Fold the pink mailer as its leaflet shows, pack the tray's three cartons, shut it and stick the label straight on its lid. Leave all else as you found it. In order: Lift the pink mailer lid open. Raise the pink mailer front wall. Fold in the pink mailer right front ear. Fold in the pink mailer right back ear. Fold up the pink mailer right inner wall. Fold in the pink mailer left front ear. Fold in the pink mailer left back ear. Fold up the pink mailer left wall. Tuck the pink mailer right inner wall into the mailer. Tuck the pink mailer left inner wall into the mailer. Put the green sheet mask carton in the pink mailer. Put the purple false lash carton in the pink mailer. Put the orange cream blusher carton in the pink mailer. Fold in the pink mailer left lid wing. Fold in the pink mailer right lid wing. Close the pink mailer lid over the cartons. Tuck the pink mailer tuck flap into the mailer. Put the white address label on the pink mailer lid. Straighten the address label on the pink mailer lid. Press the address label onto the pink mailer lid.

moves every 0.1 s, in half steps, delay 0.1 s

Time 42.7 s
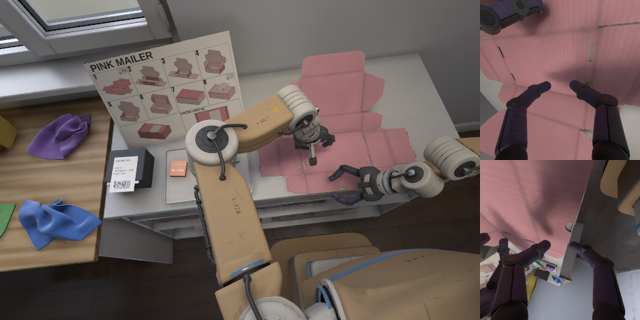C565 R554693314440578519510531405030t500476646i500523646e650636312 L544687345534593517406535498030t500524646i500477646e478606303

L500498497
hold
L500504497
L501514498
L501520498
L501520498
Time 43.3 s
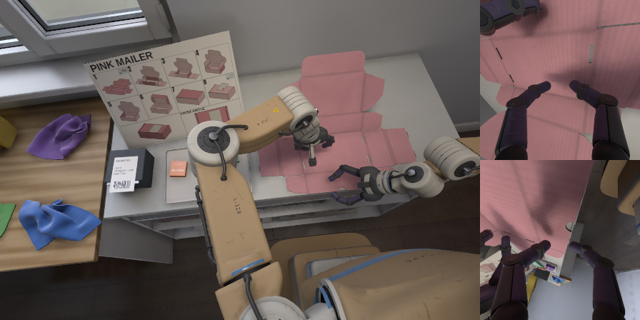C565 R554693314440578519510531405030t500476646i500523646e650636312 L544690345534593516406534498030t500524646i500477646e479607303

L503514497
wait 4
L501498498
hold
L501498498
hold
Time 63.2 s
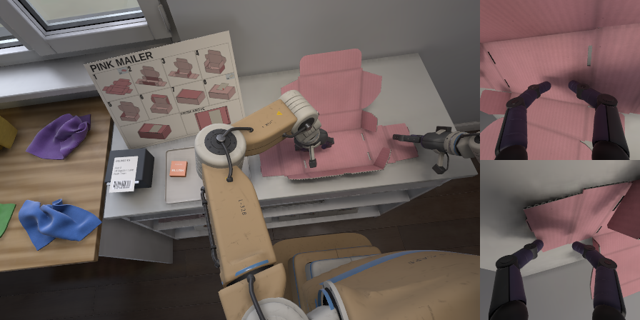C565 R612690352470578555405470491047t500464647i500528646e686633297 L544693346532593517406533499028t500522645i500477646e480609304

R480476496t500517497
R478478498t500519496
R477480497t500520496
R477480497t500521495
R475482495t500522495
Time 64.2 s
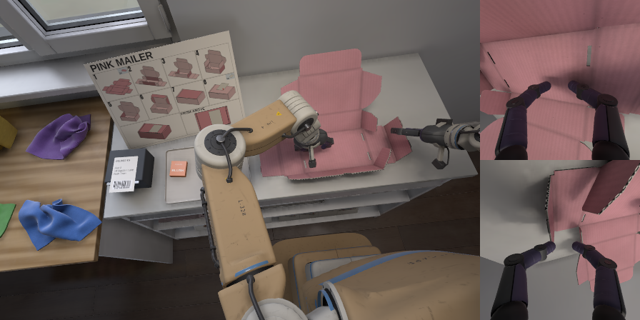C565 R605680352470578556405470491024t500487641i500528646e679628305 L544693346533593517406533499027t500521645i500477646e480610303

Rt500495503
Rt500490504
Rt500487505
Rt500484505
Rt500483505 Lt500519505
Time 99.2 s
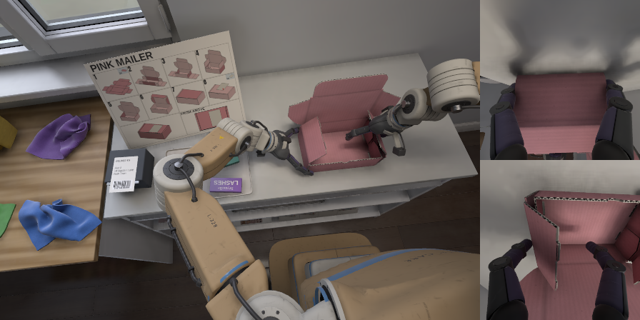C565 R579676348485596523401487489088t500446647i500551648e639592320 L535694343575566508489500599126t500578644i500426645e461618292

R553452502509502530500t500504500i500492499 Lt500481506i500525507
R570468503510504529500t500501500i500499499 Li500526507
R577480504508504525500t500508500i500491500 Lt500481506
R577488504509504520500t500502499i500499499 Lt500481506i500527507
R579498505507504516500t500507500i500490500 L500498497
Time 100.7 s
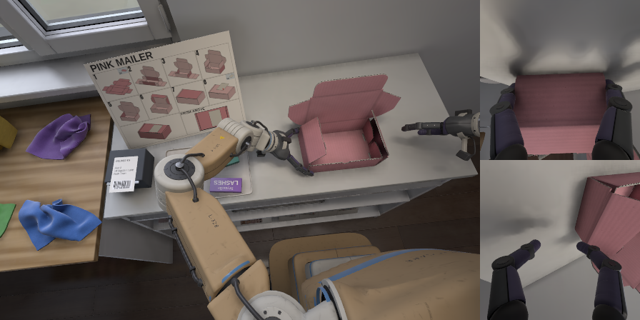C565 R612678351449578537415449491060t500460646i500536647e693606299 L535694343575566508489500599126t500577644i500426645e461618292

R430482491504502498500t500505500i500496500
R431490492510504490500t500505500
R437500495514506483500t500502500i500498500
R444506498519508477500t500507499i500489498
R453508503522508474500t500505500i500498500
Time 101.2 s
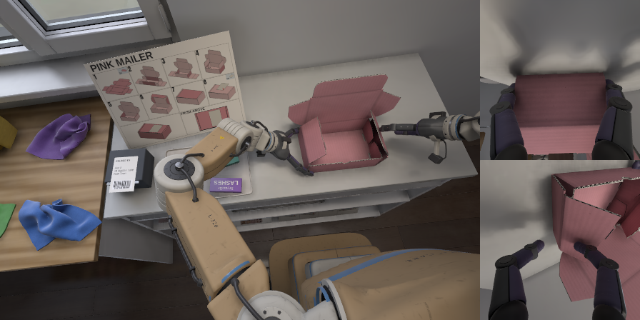C565 R593675349454578543412453490047t500466646i500530646e678606311 L535694343575566508489500599126t500577644i500426645e460618292

R464512506521508471500t500501500i500500501
R472516508520506470500t500505499i500497500e382488530
R477520509523506469500t500501500i500504501e380492523
R481524510523506469500i500505502
R487526513524504471500i500508502e391510501
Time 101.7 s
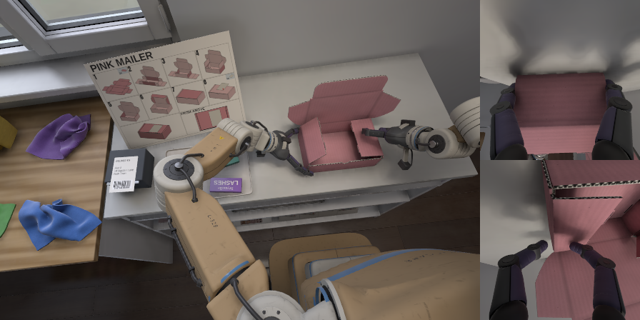C565 R584680352479576562402482489035t500473645i500524645e643603321 L535694343575566508489500599126t500577644i500426645e460618292

R496530515524504473500i500506502e400514490
R508540519530502483500e434530492
R518548520529502493500e475554492
R518532512520502498500i500499500e498546496
Ri500498500
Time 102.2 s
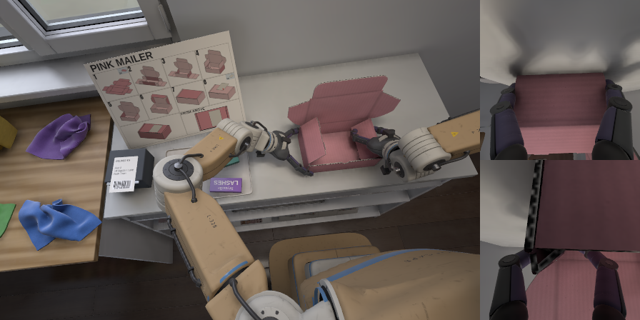C565 R583688357491563577401499489044t500472646i500532648e629610319 L535694343575566508489500599126t500577644i500426646e460618292

Ri500497499
Ri500496499
R504500498t500504500i500498499
R505504497502500504500
R505508497506500508500t500504501
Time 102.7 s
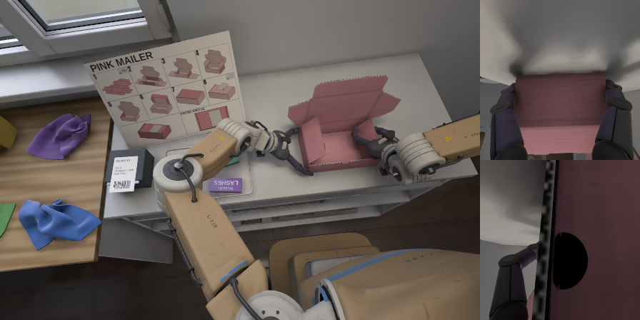C565 R584690358491560580401500489042t500472646i500531647e629613319 L535694343575566508489500599126t500577644i500426646e460618292

R505506497t500504500
Rt500505500
Rt500506500i500499500
Rt500505500i500499500
Rt500505500
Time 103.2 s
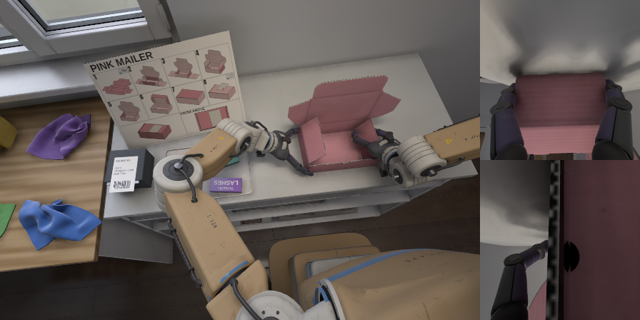C565 R585692358489558581401497489035t500480646i500531647e630614319 L535694343575566508489500599126t500577644i500426646e460618292

Rt500505500
Rt500505500
Rt500505500
Rt500503499i500494499
Rt500511495i500481495
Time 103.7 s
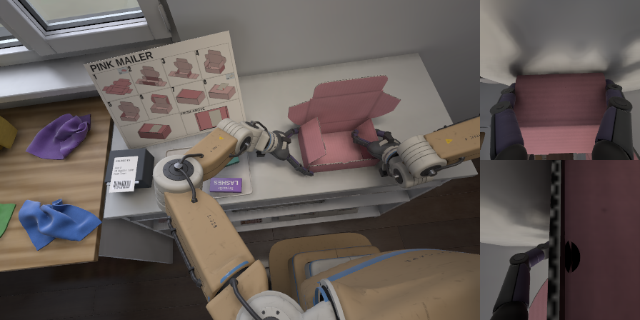C565 R585692358490558581401497489029t500486646i500531647e630614319 L535694343575566508489500599126t500577644i500426646e460618292

Rt500518490i500469489
Rt500521488i500467487
Rt500522489i500469488
Ri500472489
Rt500518492i500477492
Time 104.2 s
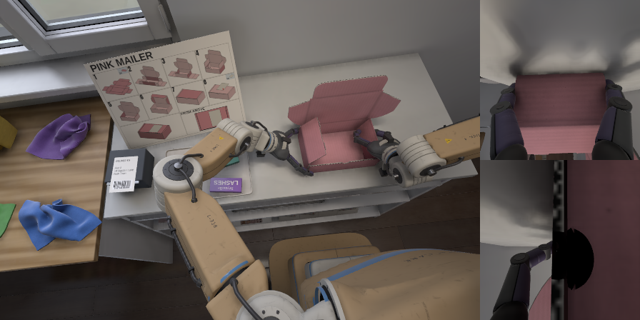C565 R585692358490558581401497490018t500489645i500524645e630614319 L535694343575566508489500599126t500577644i500426645e460618292

Rt500512495i500487496
Rt500508497i500492498
R501502496t500507497i500493498
R501508496t500509497i500491498
R501512496t500510496i500490497
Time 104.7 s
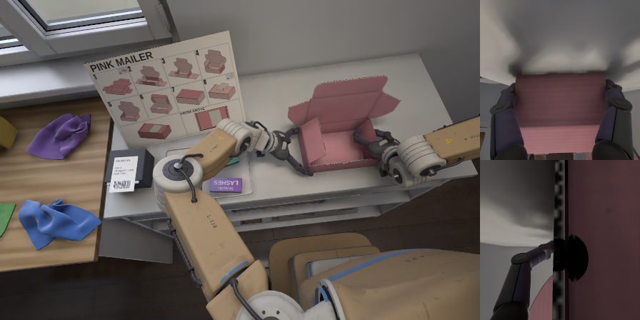C565 R585692358490558581401497490019t500489645i500524646e630614319 L535694343575566509489500599126t500577644i500426645e460618292

R501512496t500511495i500488497
R501514496i500486496
R501514496t500512495i500485496
R501514496i500485495
R501514496504498498500
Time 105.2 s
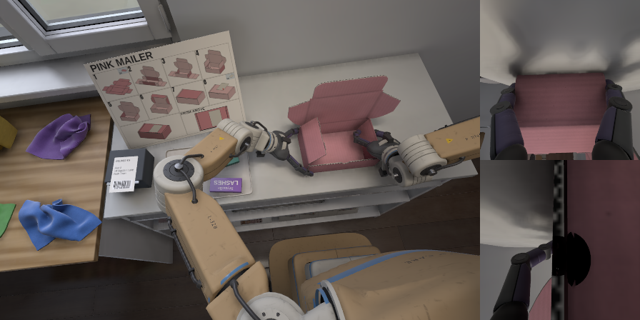C565 R585692358490559580401497490017t500489645i500523645e631614319 L535694343575566509489500599126t500577644i500426646e461618292

R499514494505498494500i500487496
R499514494506498492500
R499514494506498492500
R499516494506498492500
R498516496506500492500
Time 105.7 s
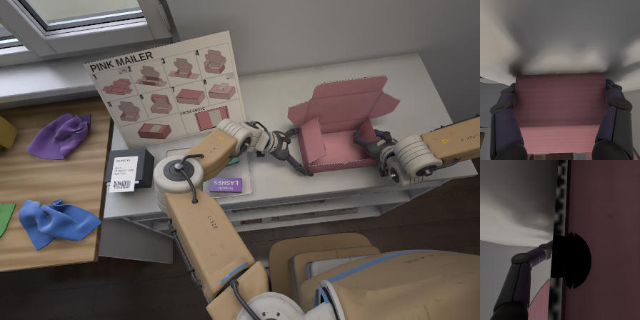C565 R585692358493559580401503489015t500489645i500521645e629615319 L535694343575566509489500599126t500577644i500426645e461618292

R498514496506500492500
R498514496508500494500t500511495i500491497
R498514496509500495500
R498516496507500498500
hold
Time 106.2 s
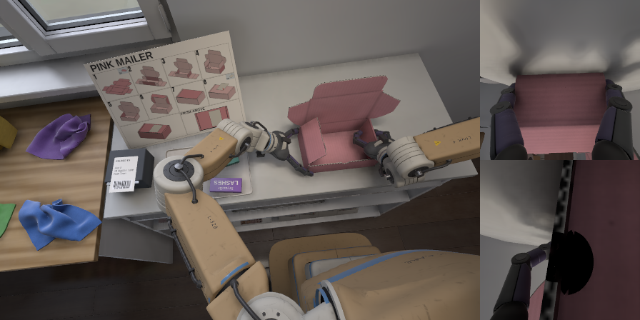C565 R585693358498559580401510489011t500490645i500517644e625617318 L535694343575566509489500599126t500577644i500426645e460618292

hold
hold
hold
hold
R498516496
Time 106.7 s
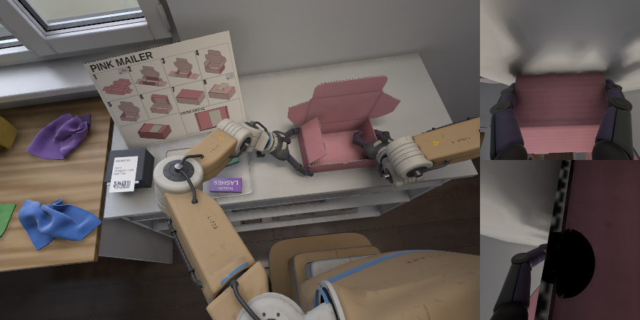C565 R585693358498560580401511490010t500489645i500516644e625617318 L535694343575566509489500599126t500577644i500426645e460618292

hold
R497516495
hold
R497516495
hold
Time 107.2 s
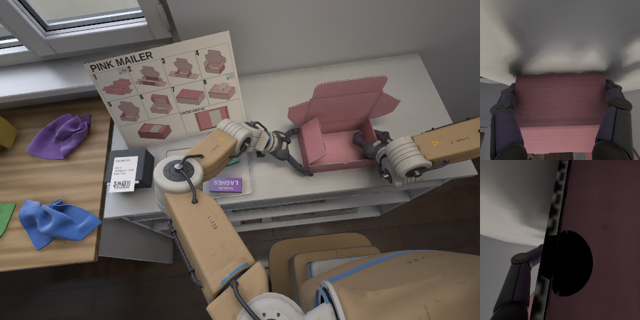C565 R585693358498560580401511490009t500489645i500514643e625617317 L535694343575566509489500599126t500577644i500426645e460618292

R497516495
Ri500497499
hold
R498516496
hold
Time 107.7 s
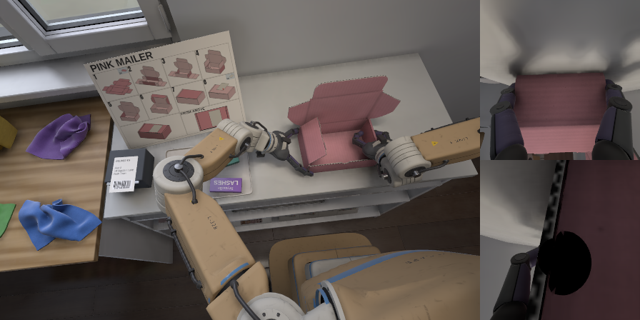C565 R585694358499560580401511490008t500488645i500513643e625617317 L535694343575566509489500599126t500577644i500426645e460618292

hold
hold
hold
hold
hold
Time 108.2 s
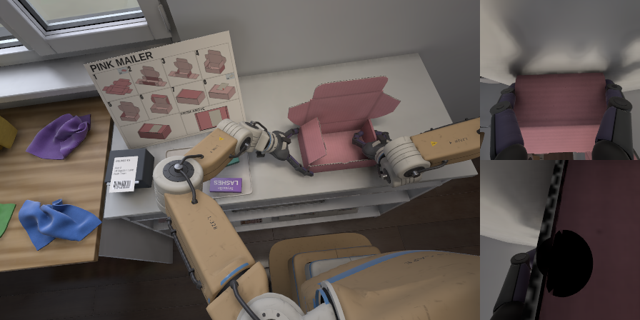C565 R585694358499560580401511490008t500488645i500513643e625617317 L535694343575566509489500599126t500577644i500426645e460618292

hold
hold
Rt500510496i500501500
Rt500508497i500503501
Ri500504501
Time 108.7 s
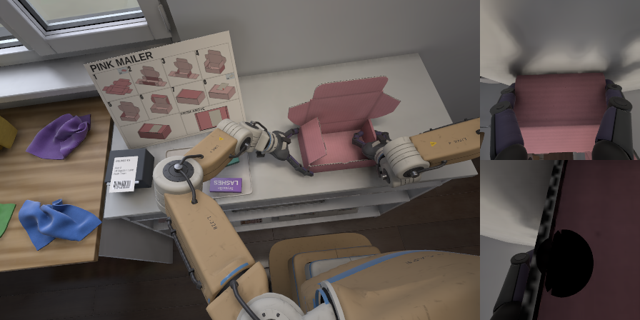C565 R585694358499560580401511491008t500488645i500513643e624618317 L535694343575566509489500599126t500576644i500426645e460618292

R498514496t500507497i500504501
Rt500509497i500501501
Rt500510496i500498499
Rt500513495i500495498
Ri500494498
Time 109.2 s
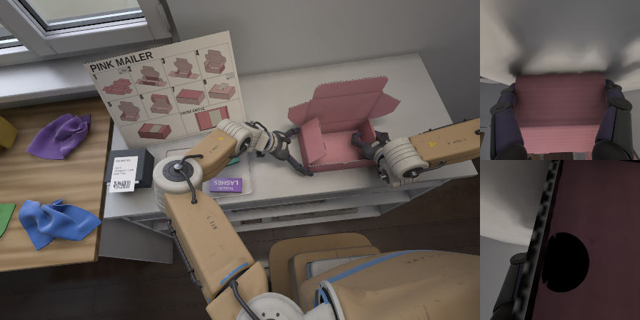C565 R584694358499560580401511491014t500487646i500517644e624618317 L535694343575566509489500599126t500576644i500426645e460618292

Ri500495499
Ri500496499 Lt500483505i500528507
Rt500511496
Rt500506498i500498499
R498512496t500499500i500501500
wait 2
Lt500484505i500527507
R503506497
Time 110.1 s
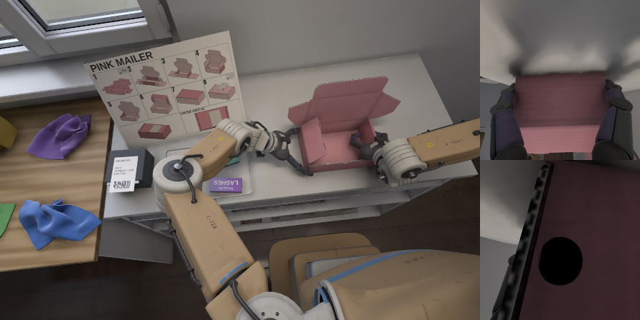C565 R584695358499560580401511490017t500483647i500517644e624618317 L535694343575565509489500599126t500576644i500426645e460618292

Rt500504499i500499500
hold
Rt500506498
hold
R501498498500500500500t500507498
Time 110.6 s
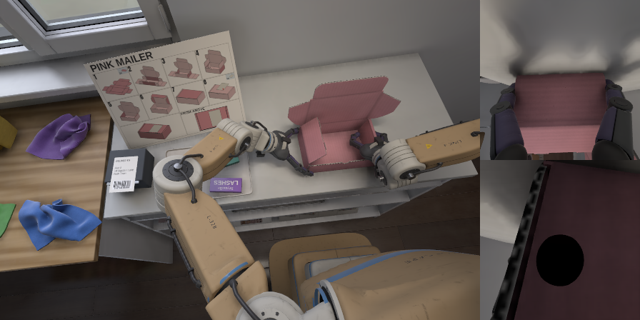C565 R583695358499559581401511491017t500482647i500516644e623619317 L535694343575566509489500599126t500576644i500426645e460618292

Rt500507498
R501498498t500508498
Rt500508497
hold
R503496497500500500500t500508497
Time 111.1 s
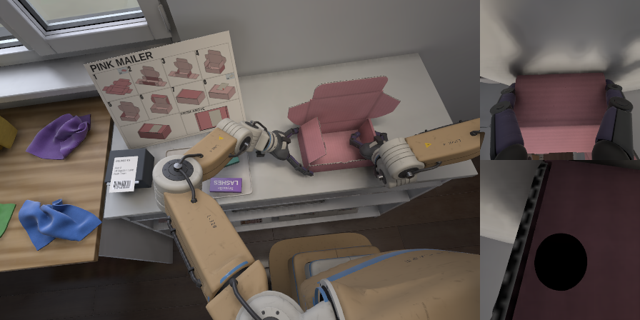C565 R584695358500560580401512492016t500484647i500516644e623619316 L535694343575566509489500599126t500576644i500426646e460618292

Rt500508497
Rt500508497
hold
Rt500504497i500504500
Rt500503497i500505500
hold
